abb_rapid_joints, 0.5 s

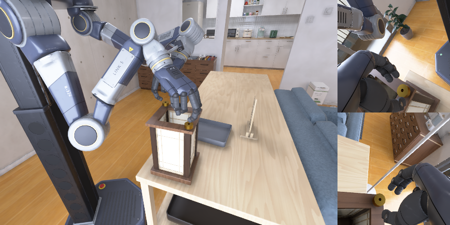R joints 33 28 -39 118 -17 -115 50, 452 -292 284, 7 -1 -100, 60 -80 5, 36, tips 15 21 125, 23 72 126, 6 73 125, -10 40 66, -21 39 59. L joints -15 65 -44 54 80 -108 -87, 409 -122 277, 0 -1 -100, 86 51 0, 36, tips 15 -21 124, 23 -73 126, 6 -72 125, -10 -40 66, -21 -39 60. Torso joints 706. Base. Camera 368 -698 512, 8 88 -47, 99 -11 -3
T_ROB_R: MoveAbsJ [32.6,27.8,-39.1,117.7,-16.8,-114.9,50.0], vmax, fine, tool0;
T_ROB_R: g_MoveTo 36.1;
T_ROB_R: Set_thumb [14.6,21.5,124.7];
T_ROB_R: Set_index [23.4,72.5,125.6];
T_ROB_R: Set_middle [6.0,72.7,125.1];
T_ROB_R: Set_ring [-10.1,40.3,66.0];
T_ROB_R: Set_little [-21.3,39.0,59.4];
T_ROB_L: MoveAbsJ [-15.3,65.1,-43.7,53.6,79.5,-107.7,-87.1], vmax, fine, tool0;
T_ROB_L: g_MoveTo 36.3;
T_ROB_L: Set_thumb [14.8,-21.2,124.5];
T_ROB_L: Set_index [23.4,-72.8,125.7];
T_ROB_L: Set_middle [6.0,-72.4,125.1];
T_ROB_L: Set_ring [-9.7,-40.1,66.4];
T_ROB_L: Set_little [-21.5,-39.2,59.6];
Set_torso [706.2];
Set_base [0.0,0.0,0.0];

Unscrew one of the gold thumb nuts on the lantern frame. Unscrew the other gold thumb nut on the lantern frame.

T_ROB_R: MoveAbsJ [6.9,27.6,-10.8,110.3,-30.3,-115.1,43.8], vmax, fine, tool0;
T_ROB_R: g_MoveTo 36.5;
T_ROB_R: Set_thumb [14.7,21.2,124.9];
T_ROB_R: Set_index [23.4,72.6,125.7];
T_ROB_R: Set_middle [6.0,72.8,125.1];
T_ROB_R: Set_ring [-10.1,40.4,66.6];
T_ROB_R: Set_little [-21.1,39.2,59.8];
T_ROB_L: MoveAbsJ [-15.3,65.0,-43.7,53.7,79.4,-107.6,-87.0], vmax, fine, tool0;
T_ROB_L: g_MoveTo 36.6;
T_ROB_L: Set_thumb [14.6,-21.0,123.9];
T_ROB_L: Set_index [23.4,-72.7,125.2];
T_ROB_L: Set_middle [6.8,-72.7,125.1];
T_ROB_L: Set_ring [-9.7,-40.2,66.6];
T_ROB_L: Set_little [-21.3,-39.2,59.6];
Set_base [-0.2,0.1,0.0];
